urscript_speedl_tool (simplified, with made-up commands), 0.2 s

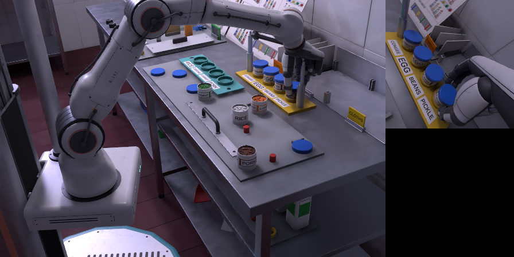R 311 660 1306, 0 100 0, 59 0 81, 64, tips 21 24 176, 34 109 178, 9 109 178, -14 57 93, -31 57 82. Camera 722, -3 53 85, 100 5 0

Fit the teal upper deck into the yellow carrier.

speedl(in_tool([0.041, 0.006, -0.109, 0.01, 0.00, 0.04]), a=5)
rq_move(96)
set_thumb([0.000, -0.059, 0.000])
set_index([0.000, 0.060, 0.000])
set_middle([0.000, 0.055, 0.000])
set_ring([0.000, 0.000, 0.000])
set_little([0.004, -0.005, 0.007])
